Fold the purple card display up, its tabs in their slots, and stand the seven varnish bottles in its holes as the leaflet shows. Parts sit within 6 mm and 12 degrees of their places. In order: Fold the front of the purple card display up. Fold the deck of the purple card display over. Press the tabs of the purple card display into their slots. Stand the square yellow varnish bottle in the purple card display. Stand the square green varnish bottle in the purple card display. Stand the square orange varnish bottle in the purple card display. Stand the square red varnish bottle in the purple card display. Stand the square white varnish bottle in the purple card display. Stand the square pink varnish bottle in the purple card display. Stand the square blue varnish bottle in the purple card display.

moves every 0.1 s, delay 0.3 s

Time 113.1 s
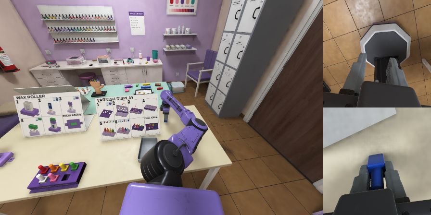C537 R509659424500600500508500600027e542605347 L429632225500600500535500594036e435536152 E415537

R500455500500504500500e504483504
R500442499500507500500e504477506
R500435499500509500500e503473507
R500431500500510499500e501468508
R500431500500511499500e499466509
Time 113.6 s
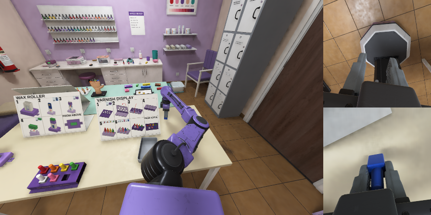C537 R509649424500600500510500599027e543602347 L429632225500600500535500594036e435536152 E415537

R500430500499511500500
R499431498499511500500
R497432494500512500500
R490441484500513500500
R483452472500514500500
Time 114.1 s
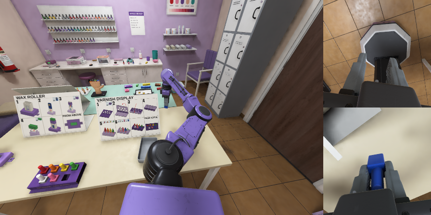C537 R509620424500600500526500597027e544589350 L429632225500600500535500594036e435536152 E415537

R476472458500514500500e517474484
R471490447499513500500e520483481
R468505441499512500500
R467512440498511501500
R467515440498511501500
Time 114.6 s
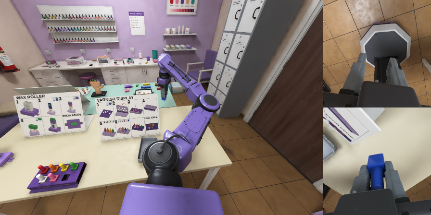C537 R503599414501600501544499590027e546572349 L429632225500600500535500594036e435536152 E415537

R467516440498511501500e513495485
R467517440499511500500e509496489
R466517440499511500500
R464517442499511500500
R462516443499512501500
